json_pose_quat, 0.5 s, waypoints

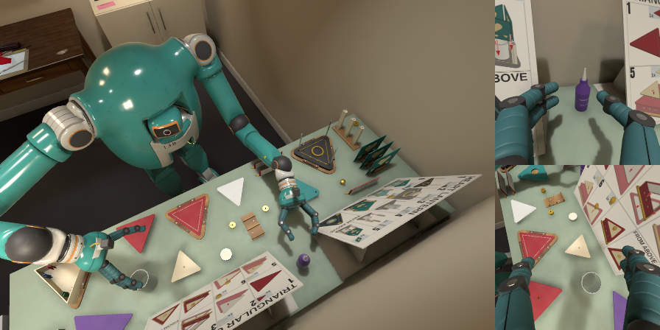R 398 -339 211, 37 44 -82, 77 -64 1, 126, tips 0 -75 146, 12 74 147, -12 74 147. L 679 39 101, 81 -56 -19, -57 -82 0, 57, tips 0 38 146, 12 -36 147, -12 -36 147. Base. Camera 736 -227 886, -39 37 -85, 74 67 -5
{"right": {"position": [0.398, -0.339, 0.211], "rotation": [0.125, -0.863, -0.405, -0.274], "gripper": 0.126, "thumb": [0.000, -0.075, 0.146], "index": [0.012, 0.074, 0.147], "middle": [-0.012, 0.074, 0.147]}, "left": {"position": [0.679, 0.039, 0.101], "rotation": [0.189, 0.738, -0.228, 0.607], "gripper": 0.057, "thumb": [0.000, 0.038, 0.146], "index": [0.012, -0.036, 0.147], "middle": [-0.012, -0.036, 0.147]}, "base": [0.000, 0.000, 0.000]}

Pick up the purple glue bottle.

{"left": {"position": [0.695, 0.010, 0.057], "gripper": 0.056, "thumb": [0.000, 0.037, 0.146]}}
